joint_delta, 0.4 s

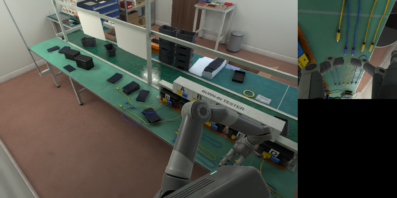R joints 65 58 -59 96 -91 -87 -30, -19 -552 835, 24 4 -97, 0 100 4, 17, tips 0 -21 158, 30 125 157, 0 19 160, -30 124 157. Torso joints 705. Base. Camera -42 220 1868, 49 -55 -68, -76 -65 -3

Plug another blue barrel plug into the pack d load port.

R505520507490506500464501t500501500i500499501m500500500r500500500 B500500500
